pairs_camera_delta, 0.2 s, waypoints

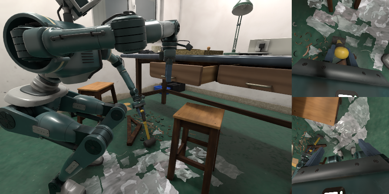R 104 -96 648, -1 95 31, -10 30 -95, 110. L -28 151 1169, 36 93 -12, -81 24 -53, 33. Camera 768, 1 -95 -31

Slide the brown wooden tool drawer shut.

R: position x=+0 y=+0 z=+0 | L: position x=-5 y=-2 z=+1 rotation rx=+0.0 ry=+0.1 rz=+0.0 grip=-33
